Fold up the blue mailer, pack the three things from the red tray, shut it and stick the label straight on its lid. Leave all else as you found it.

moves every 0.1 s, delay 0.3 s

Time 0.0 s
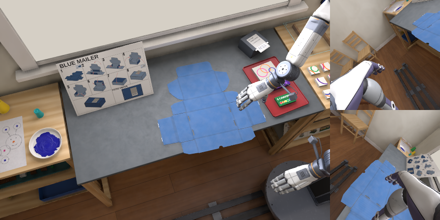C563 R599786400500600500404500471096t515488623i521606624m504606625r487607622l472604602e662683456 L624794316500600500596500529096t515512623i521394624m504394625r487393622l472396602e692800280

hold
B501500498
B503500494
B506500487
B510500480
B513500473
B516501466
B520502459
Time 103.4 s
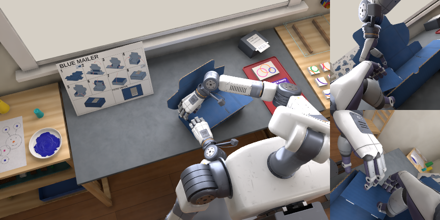C563 R531814401498600502418500443036t515520624i522573625m504570624r488574622l472575609e628762396 L543816383494591542534541415060t515491624i521416625m504415626r487415622l472413609e509799273

L499511502
Ri499499500m500510505
Rm500510504 Lt500498500
Rm500511504 L499508502m499500499r500502501
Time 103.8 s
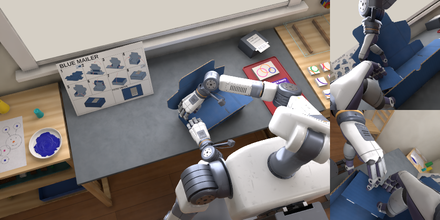C563 R531814401498600503418500443037t515520624i521574625m504571625r488574622l472575609e628762396 L541819383495590543534542416061t515492624i521416625m504415626r488414621l472413609e507799272

Ri500499500
Rt500495500i500504500m500517503r500505500l500506500 Lt500498500
R502509501t500490500i500511500m500524502r500510500l500510500 L499510503r500503502
R501506501i500512500m500526502 L499511503t500498500m500501500r500504502
R499500500i500508500m500525501l501504500 L499512504
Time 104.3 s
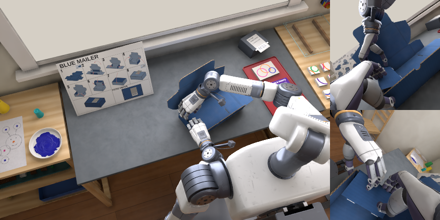C563 R531814401498600503418500443037t515520624i521573626m504572625r488574622l472575609e628762396 L541819383494589544534544416061t515491624i521416625m504415625r488413621l472413609e508799271

R498493499i500501500m500524501l500501500
R501481500
R509469505500502499500m500492499 Lr501507501
R518462507500508500500m500484499 Lt499500500r501508501
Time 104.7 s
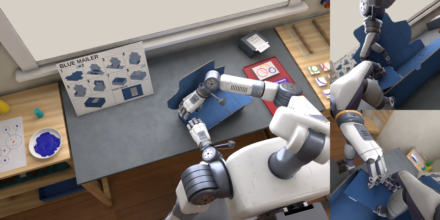C563 R533814402499600503418501443056t515511624i521585626m504580626r488583622l472585609e629761396 L541819383493589545534545417061t516491624i521416625m504415625r486414621l472413609e508799271

R524461508499514501500m500485499e535483509
R525464508499517502500m500493499 L500510501m499503500r500509501
R524467507498519502500m500497500 Lm499503501r500510501
R524469507498520502500 Lr500511501
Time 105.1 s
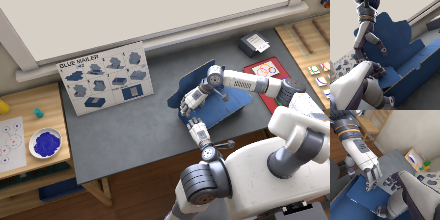C563 R536803402500600503416502446061t515510624i521584626m504591626r488584622l472585609e633757399 L541819384493589545533545417060t515490624i521416625m504414625r488411621l472413609e508799271

R524470507499520502500 L499511500496500498500r500511501
R524470506499519502500 Lm499503500r500512501
R523470506498520502500 L500511500
R522470507498520502500 Lr500513500
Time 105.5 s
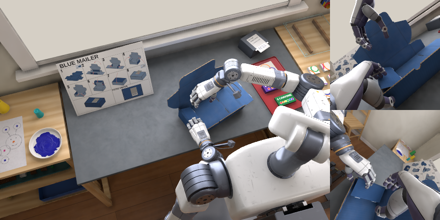C563 R546788405498600502405498470058t515510624i521583626m504583625r488584622l472585609e649752400 L541819384493589545533545417060t515491624i521416625m504415626r488412622l472413609e508799272

R519471508499520502500
R511472510499520502500 Lm500503499r501514500
R500472512499520502500
R483473515500519501500 Lt501500500r501515500
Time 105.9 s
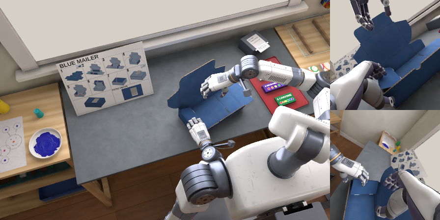C563 R556776407495600501400495498058t515510624i521583626m504583626r488584622l472585609e661747399 L541819384493589545533545417060t515491624i521416625m504415626r487412622l472413609e508799272

R468475519500519501500 L500511500
R458477521500520501500
R455478521500520501500e452482514 Lr501516499
R460481518501517501500 Lt500499500
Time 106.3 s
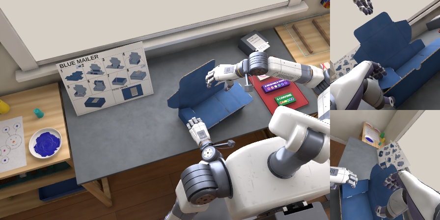C563 R557764411492600503404492525058t515510624i521583626m504583626r488584622l472585609e662742400 L541819384493589545533545417060t515491624i521416625m504416625r487412622l472413609e508799272

R470486514501512501500 Lm500501500r501516499
R484493509501507501500 Lr501516499
Lt499498500r500517499
R499501502
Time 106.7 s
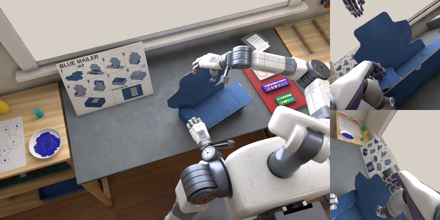C563 R540754418492600505414491550058t515510624i521583626m504583626r488584622l472585609e644735406 L541819384493589545533545417060t516492624i521416625m504417625r488413622l472413609e508799272

Lm500500501
Lm500499501r501518499
hold
hold
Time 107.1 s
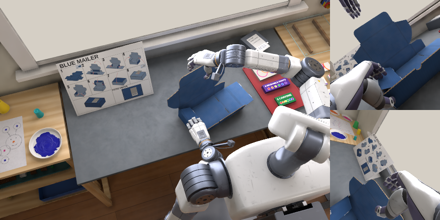C563 R536752420491599506417489555058t515510624i521583626m504583626r488584622l472585609e639734407 L541819384493589545533545417060t515492624i521416625m504417625r487413622l472413609e508799272

R499501503 Lt499497501
Lr501519498
Lm500499499
Lt499497500
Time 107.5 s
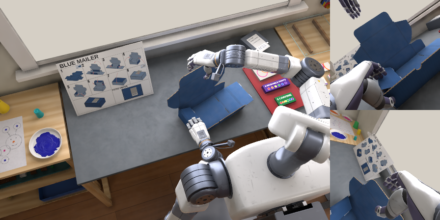C563 R536753420491599506417489555058t515510624i521583626m504583626r488584622l472585609e639734407 L541819384493589545533545417061t515492624i521416625m504416626r487413622l472413609e508799272

Lr501520498
hold
R493510507499500498500 Lt499497499
R480524518497501496500
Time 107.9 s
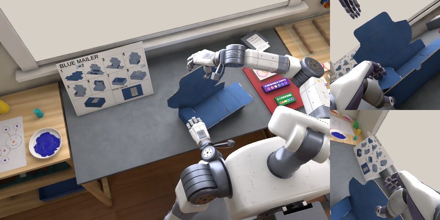C563 R536753421491599506417489555058t515510624i521583626m504583626r488584622l472585609e639734406 L541819384493589545533545417061t515491625i521416625m504415625r488413621l472413609e508799272

R476536520495501493500 Lr501521498
R484541511493501490500
R499531496494500491500 L502512499495499500500
R511511482496500494500 L503513500493496505500r500521498
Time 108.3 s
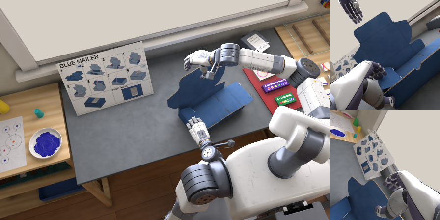C563 R531758425495600504417494556058t515510624i521583626m504583626r488584622l472585609e635735406 L541819384493589545533545417061t515491624i521416625m504415625r488413621l472413609e508799272

R516496478 L504515502492494508500
R513494482499500498500 L504515502491494510500
R509498487498500497500 L504515502491494510500e516506518
R507500489498500497500i501499500 L503515502491494510500e508506523
